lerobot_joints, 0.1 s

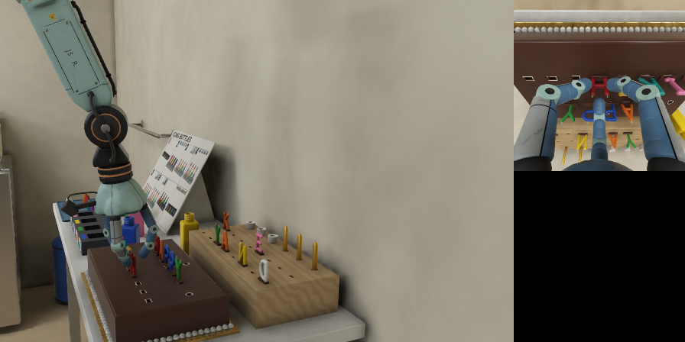R joints 4 12 140 8 16 -72, 341 -13 110, 14 3 -99, 49 87 9, 26, tips 0 -21 147, 17 10 146, -19 11 147. Torso joints 315. Base. Camera 175 -924 433, 42 89 -17, 91 -42 2
{"j1.pos": 3.5, "j2.pos": 12.0, "j3.pos": 140.0, "j4.pos": 8.4, "j5.pos": 15.6, "j6.pos": -71.9, "grip.pos": 18, "thumb_x.pos": 0.0, "thumb_y.pos": -20.7, "thumb_z.pos": 146.6, "index_x.pos": 17.4, "index_y.pos": 9.9, "index_z.pos": 146.3, "middle_x.pos": -19.5, "middle_y.pos": 11.3, "middle_z.pos": 146.6, "t1.pos": 315.1, "forward.pos": 0.0, "left.pos": 0.0, "turn_left.pos": 0.0}

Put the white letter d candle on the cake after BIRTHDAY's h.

{"j1.pos": 3.7, "j2.pos": 8.0, "j3.pos": 138.8, "j4.pos": 6.5, "j5.pos": 20.7, "j6.pos": -70.1, "grip.pos": 19, "thumb_x.pos": 0.0, "thumb_y.pos": -20.7, "thumb_z.pos": 146.1, "index_x.pos": 16.9, "index_y.pos": 9.6, "index_z.pos": 146.0, "middle_x.pos": -18.8, "middle_y.pos": 10.9, "middle_z.pos": 146.5, "t1.pos": 315.1, "forward.pos": 0.0, "left.pos": -0.1, "turn_left.pos": 0.0}
